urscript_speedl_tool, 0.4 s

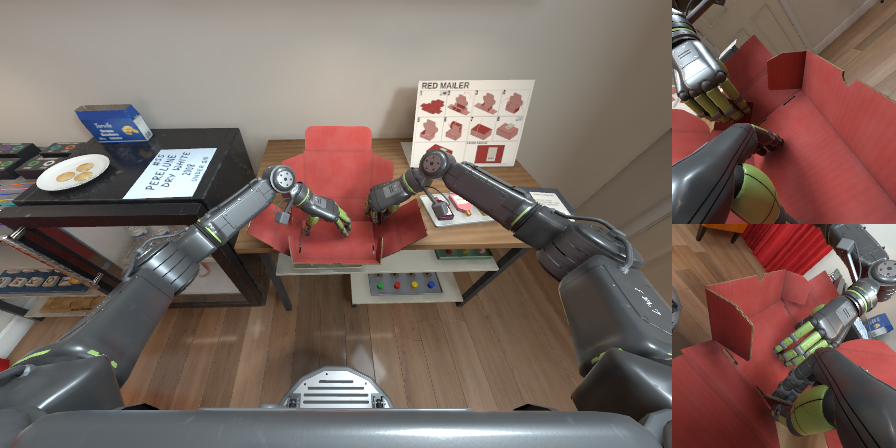R 125 506 446, -4 98 21, -99 0 -16, 0, tips 15 37 125, 21 52 126, 4 53 125, -12 52 122, -28 52 109. L -28 542 419, 3 100 2, -100 3 2, 96, tips 15 11 122, 21 -106 124, 4 -107 125, -13 -107 122, -28 -104 102. Base. Head 0 50. Camera 1377, 0 77 64, 100 0 0

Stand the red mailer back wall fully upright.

speedl(in_tool([0.047, 0.028, 0.034, 0.07, -0.01, 0.31]), a=5) # right
rq_move(255) # right
set_thumb([0.009, 0.059, -0.039]) # right
set_index([-0.002, -0.030, -0.015]) # right
set_middle([0.001, -0.020, -0.011]) # right
set_ring([0.002, -0.005, -0.004]) # right
set_little([0.002, -0.004, -0.002]) # right
speedl(in_tool([0.000, 0.000, 0.000, 0.00, 0.00, 0.00]), a=5) # left
rq_move(22) # left
set_thumb([0.000, 0.000, 0.000]) # left
set_index([0.000, 0.000, 0.000]) # left
set_middle([0.000, 0.000, 0.000]) # left
set_ring([0.000, 0.000, 0.000]) # left
set_little([0.000, 0.000, 0.000]) # left
set_base([0.000, 0.000, 0.000])
set_head([0.00, 0.00])
